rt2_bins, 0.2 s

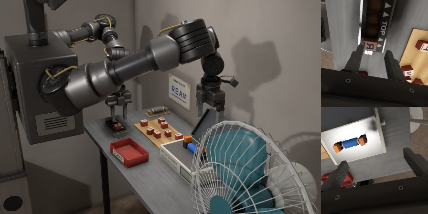R 550 -271 244, 0 0 -100, 0 -100 0, 110. L 388 204 84, 1 0 -100, 100 -3 1, 43. Camera -129 -1255 816, 41 82 -40, 90 -44 0

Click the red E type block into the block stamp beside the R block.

0 128 128 128 128 128 128 0 158 128 145 128 128 76 168
